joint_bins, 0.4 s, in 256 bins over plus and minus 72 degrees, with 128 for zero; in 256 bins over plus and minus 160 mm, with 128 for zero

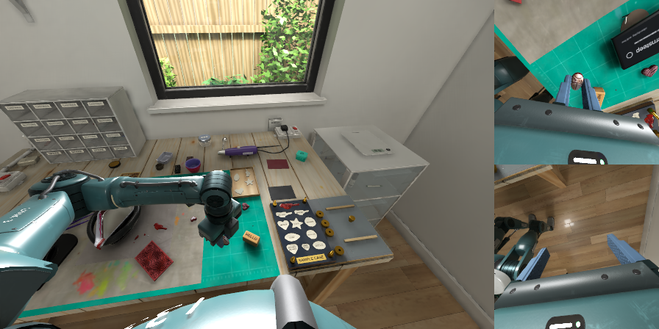R joints 108 106 -97 124 -88 102 0, 267 -460 213, -2 0 -100, 31 -95 -1, 110. L joints 61 41 -82 121 66 -93 144, 346 131 60, -1 2 -100, 91 -41 -2, 21. Torso joints 460. Base. Head 11 40. Camera 113 17 548, 75 15 -64, 19 -98 0

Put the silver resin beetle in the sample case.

128 128 128 128 128 128 128 255 136 110 125 118 132 125 89 36 128 128 128 128 128 128
